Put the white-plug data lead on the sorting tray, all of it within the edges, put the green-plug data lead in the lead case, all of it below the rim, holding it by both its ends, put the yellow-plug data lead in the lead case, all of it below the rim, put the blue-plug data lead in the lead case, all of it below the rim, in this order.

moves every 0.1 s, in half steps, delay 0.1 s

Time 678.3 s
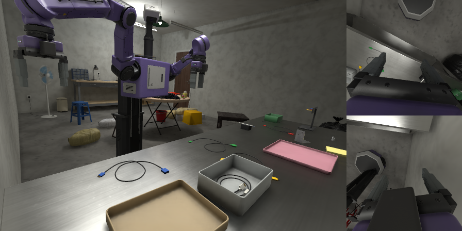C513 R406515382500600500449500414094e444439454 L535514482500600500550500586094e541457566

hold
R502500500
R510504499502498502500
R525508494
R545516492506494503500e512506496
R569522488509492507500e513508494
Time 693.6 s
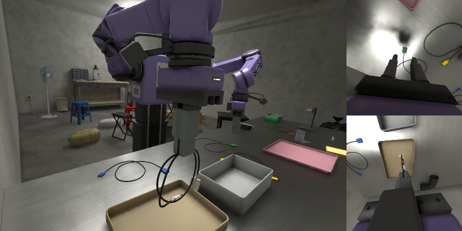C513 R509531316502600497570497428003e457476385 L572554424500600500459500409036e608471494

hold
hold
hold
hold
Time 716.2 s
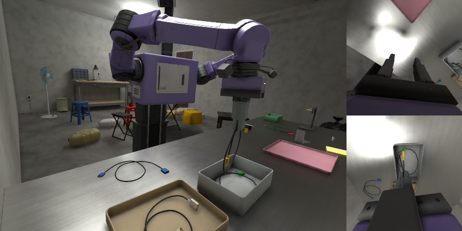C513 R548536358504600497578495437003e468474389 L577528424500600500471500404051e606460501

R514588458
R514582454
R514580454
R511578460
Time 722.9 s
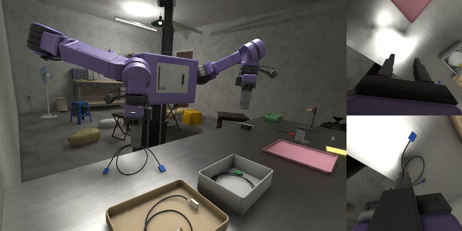C513 R477551376501600500501500400002e398479399 L577528423500600500471500404051e606460501

R559382478500484500500
R590410465500476502500
R613438458500470500500
R629462452500466498500e627448458
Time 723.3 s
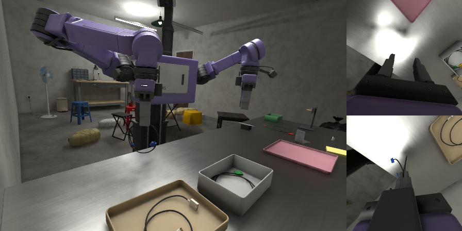C513 R488535371499600500511500401002e409467396 L577528423500600500471500404051e606460501

R636476451497464496500e632470459
R638482450497464496500e632486463
R638484450497464496500
R638484448497464496500
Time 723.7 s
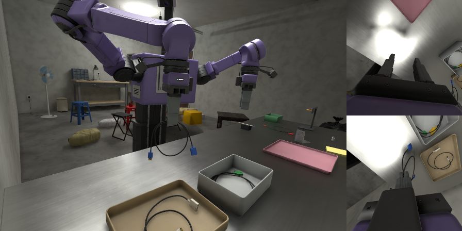C513 R509532363500600500530500405002e430462390 L577528423500600500471500404051e606460501

R638484448497464496500
R636484449497464496500
R636484449495464497500
R634486449495464497500
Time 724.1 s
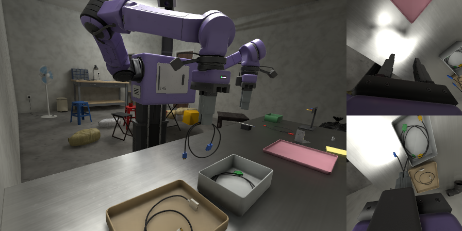C513 R533529355501600499550499413002e453464389 L577528423500600500471500404051e606460501

R628486450495466497500
R611488456496470499500
R586490466496476499500
R554496478
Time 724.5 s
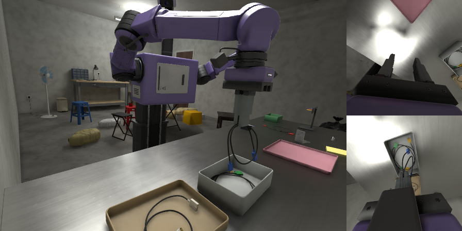C513 R550527349502600498563498422002e475472393 L577528423500600500471500404051e606460501

R527498488498492498500
hold
hold
R498500498
